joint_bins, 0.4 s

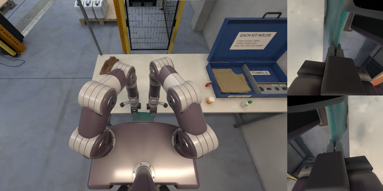R joints -22 60 29 95 26 12 -94, 302 -69 885, -25 0 -97, 97 0 -25, 8. L joints -22 49 50 78 18 17 -86, 309 65 884, -24 0 -97, -97 1 24, 10. Torso joints 900. Base. Head 0 62. Camera 7 0 1757, 47 0 -88, 0 -100 0

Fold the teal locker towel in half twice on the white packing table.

135 149 107 109 95 146 155 11 136 151 110 106 110 145 139 16 128 128 128 128 128 128
